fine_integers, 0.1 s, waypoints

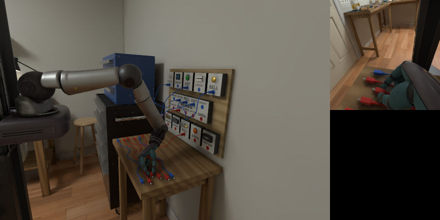R 463 -179 15, -2 -67 -74, -100 3 0, 0, tips 15 36 124, 16 59 126, 7 44 65, -10 42 58, -22 41 53. Base. Camera 200 -785 456, 46 86 -23, 89 -46 4
46268,-17869,1467,17606,-18099,6795,48,1476,3606,12444,1588,5892,12586,668,4416,6527,-1018,4181,5792,-2184,4086,5269,0,0,0

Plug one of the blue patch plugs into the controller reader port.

46277,-17901,1441,17625,-18094,6782,0,1479,3553,12445,1592,5949,12588,665,4411,6501,-1029,4185,5789,-2149,4084,5278,13,2,2
